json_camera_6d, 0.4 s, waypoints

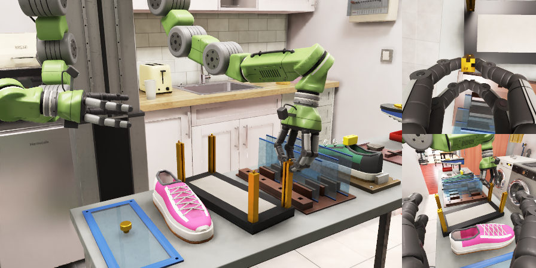R -184 -58 873, 96 7 27, 25 25 -94, 126, tips 18 -74 147, 18 74 147, -18 74 147, -18 -74 147. L 226 78 891, -18 98 9, -58 -18 79, 10, tips 19 11 145, 18 -14 145, -18 -4 145, -18 5 145. Base. Camera 448, -2 -96 -27
{"right": {"position": [-0.184, -0.058, 0.873], "rotation": [0.133, -0.965, -0.226, 0.246, 0.254, -0.935], "gripper": 0.126, "thumb": [0.018, -0.074, 0.147], "index": [0.018, 0.074, 0.147], "middle": [-0.018, 0.074, 0.147], "ring": [-0.018, -0.074, 0.147]}, "left": {"position": [0.226, 0.078, 0.891], "rotation": [-0.792, -0.084, -0.604, -0.584, -0.180, 0.791], "gripper": 0.010, "thumb": [0.019, 0.011, 0.145], "index": [0.018, -0.014, 0.145], "middle": [-0.018, -0.004, 0.145], "ring": [-0.018, 0.005, 0.145]}, "base": [0.000, 0.000, 0.000]}

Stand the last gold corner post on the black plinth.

{"right": {"position": [-0.183, -0.057, 0.872], "rotation": [0.127, -0.965, -0.231, 0.245, 0.256, -0.935], "gripper": 0.126, "thumb": [0.018, -0.074, 0.147], "index": [0.018, 0.074, 0.147], "middle": [-0.018, 0.074, 0.147], "ring": [-0.018, -0.074, 0.147]}, "left": {"position": [0.225, 0.084, 0.894], "rotation": [-0.787, -0.081, -0.612, -0.589, -0.197, 0.784], "gripper": 0.000, "thumb": [0.018, -0.017, 0.128], "index": [0.018, 0.028, 0.118], "middle": [-0.018, 0.034, 0.115], "ring": [-0.018, -0.032, 0.116]}, "base": [0.000, 0.000, 0.000]}
